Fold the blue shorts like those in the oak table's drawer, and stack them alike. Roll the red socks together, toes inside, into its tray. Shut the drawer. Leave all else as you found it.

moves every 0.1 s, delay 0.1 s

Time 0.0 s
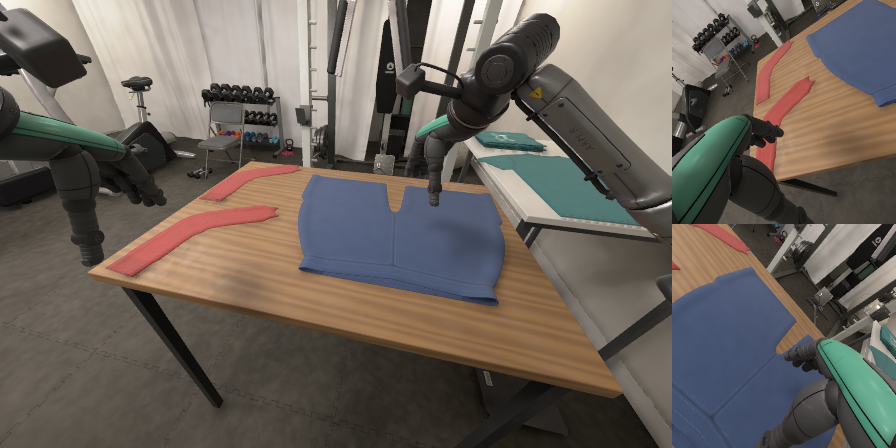C536 R539548351501600500491500600096t515488623i521606624m504606625r487607622l472604602e599545284 L436542309500600500508500400096t515512623i521394624m504394625r487393622l472396602e377533241 E496522

hold
E508500
E529498
E560496
E594494
E625492
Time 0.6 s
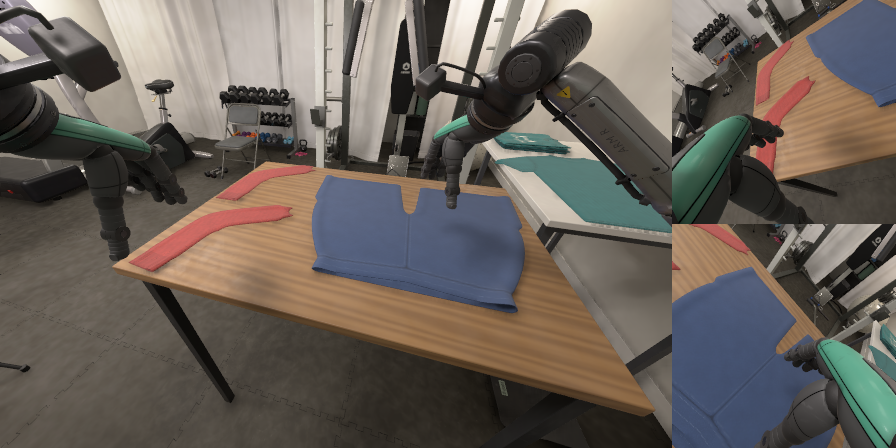C535 R555548345501600500504500600096t515488623i521606624m504606625r487607622l472604602e605546270 L447542317500600500496500400096t515512623i521394624m504394625r487393622l472396602e380533257 E503521

E647491
E659490
E660490
E650491
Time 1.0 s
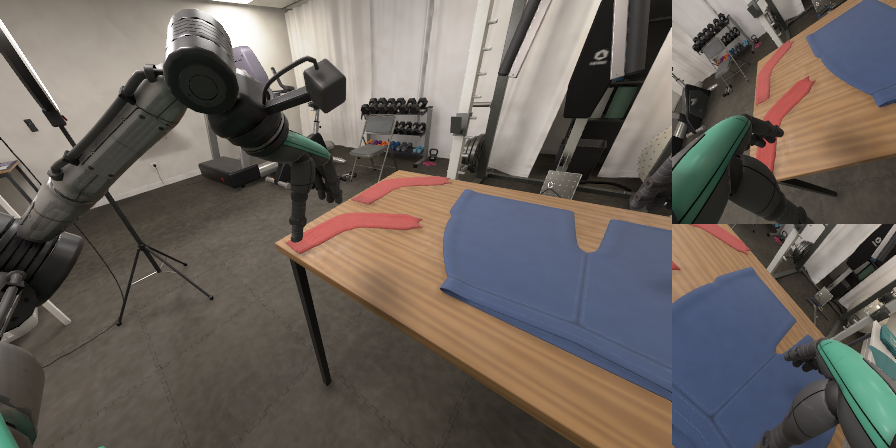C530 R610550296500600500558500581096t515488623i521606624m504606625r487607622l472604602e612548206 L505544331500600500442500419096t515512623i521394624m504394625r487393622l472396602e415535317 E537519

E630492
E600494
E564496
hold
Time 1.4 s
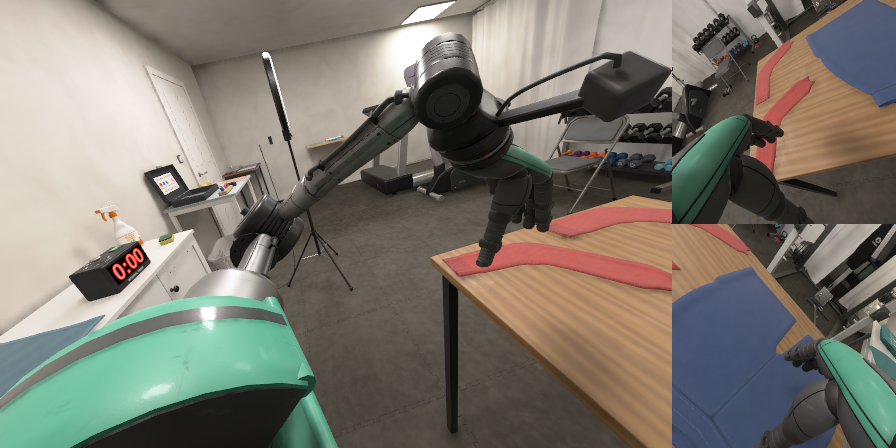C523 R630553231500600500591500541096t515488623i521606624m504606625r487607622l472604602e585550152 L556547315500600500409500459096t515512623i521394624m504394625r487393622l472396602e472538348 E567517

hold
hold
hold
hold
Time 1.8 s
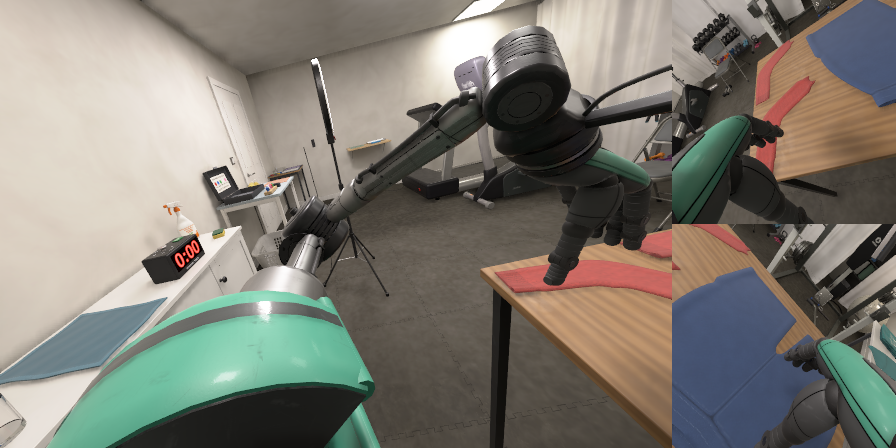C521 R629553221500600500594500534096t515488623i521606624m504606625r487607622l472604602e579551146 L563547310500600500406500467096t515512623i521394624m504394625r487393622l472396602e482538350 E572517

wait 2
E492500
E476500
E453500
E426500
E400500
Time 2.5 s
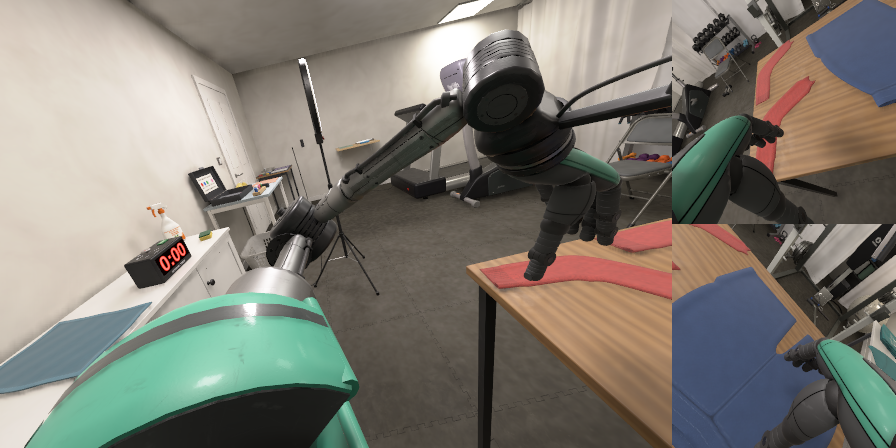C523 R629552240500600500588500547096t515488623i521606624m504606625r487607622l472604602e591550158 L550546318500600500412500453096t515512623i521394624m504394625r487393622l472396602e464538346 E563517

E376500
E355500
E338500
E325500
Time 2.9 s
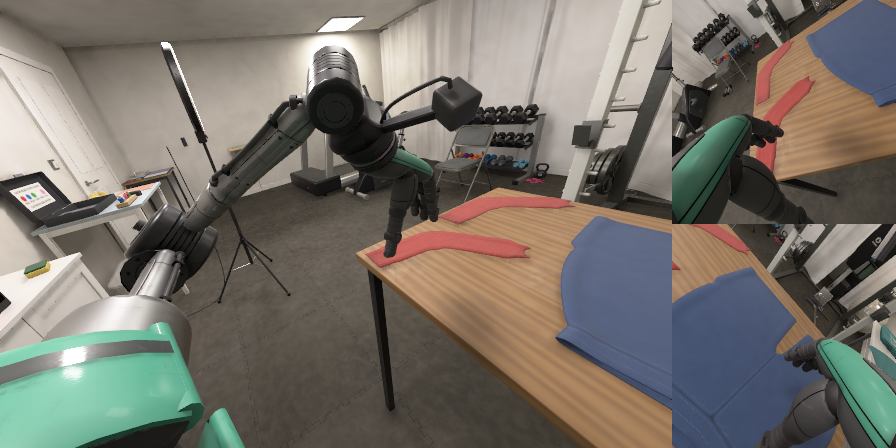C529 R604550306500600500550500586096t515488623i521606624m504606625r487607622l472604602e613548216 L495544331500600500450500414096t515512623i521394624m504394625r487393622l472396602e407535309 E532517

E316500
E312500
E312500
E317500
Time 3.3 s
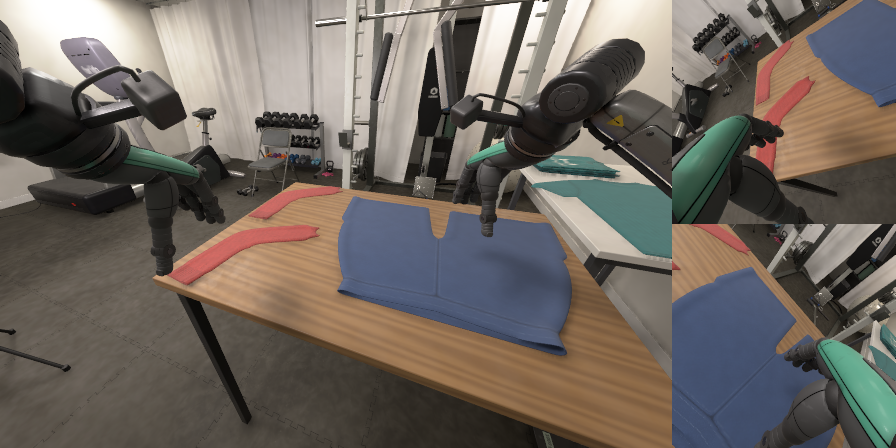C531 R535550352501600500488500599096t515488623i521606624m504606625r487607622l472604602e597547287 L433544306500600500512500401096t515512623i521394624m504394625r487393622l472396602e376535236 E493517

E327500
E342500
E361500
E383500
